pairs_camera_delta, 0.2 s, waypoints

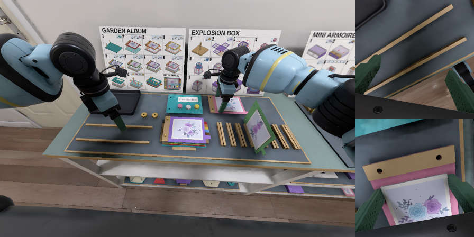R 202 -79 585, 0 63 78, 5 -78 63, 95. L -214 -1 416, 0 63 78, 67 58 -46, 98. Base. Head 3 51. Camera 440, 0 -63 -78

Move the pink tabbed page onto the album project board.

R: position x=+0 y=+4 z=+5 rotation rx=+0.0 ry=+0.0 rz=+0.0 grip=-13 | L: position x=+0 y=+0 z=+0 | base forward=+0 left=+0 turn_left=+0.0
